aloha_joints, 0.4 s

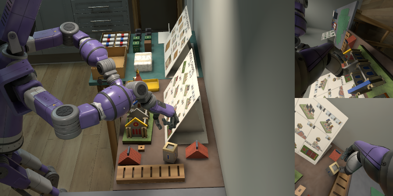R joints 121 85 -98 99 -115 62 -133, 501 -490 183, -1 0 -100, 90 -44 -1, 25, tips 15 27 124, 23 67 126, 7 67 125, -10 40 66. L joints 113 4 -106 87 96 -21 -60, 467 -237 135, 51 -38 -77, 57 82 -3, 27, tips 15 -26 124, 24 -68 126, 8 -68 125, -9 -39 66. Torso joints 454. Base. Camera -103 -1550 1166, 37 74 -57, 87 -49 -7
[1.978, 0.073, -1.851, 1.517, 1.682, -0.364, -1.040, 0.28, 0.015, -0.026, 0.124, 0.024, -0.068, 0.126, 0.008, -0.068, 0.125, -0.009, -0.039, 0.066, 2.110, 1.478, -1.715, 1.726, -2.011, 1.086, -2.322, 0.27, 0.015, 0.027, 0.124, 0.023, 0.067, 0.126, 0.007, 0.067, 0.125, -0.010, 0.040, 0.066, 0.454, 0.000, 0.000, 0.000]

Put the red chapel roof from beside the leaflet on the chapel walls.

[2.082, 0.171, -1.889, 1.698, 1.322, -0.361, -0.386, 0.29, 0.015, -0.025, 0.124, 0.023, -0.068, 0.126, 0.007, -0.068, 0.126, -0.009, -0.039, 0.066, 2.071, 1.169, -1.815, 1.219, -1.895, 0.912, -2.413, 0.27, 0.015, 0.027, 0.124, 0.023, 0.067, 0.125, 0.007, 0.067, 0.125, -0.010, 0.040, 0.067, 0.454, 0.000, 0.000, 0.000]
